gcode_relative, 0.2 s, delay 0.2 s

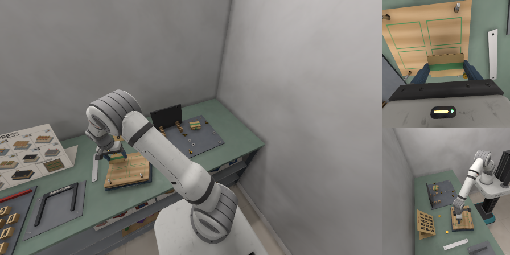R 550 348 975, -1 -1 -100, 23 97 -1, 83. Base. Camera -3 116 1644, 64 -29 -71, -42 -91 0

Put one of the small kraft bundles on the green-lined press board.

G91 G1 X0.2 Y0.6 Z-17.8 A0.0 B0.0 C0.0 S76.6
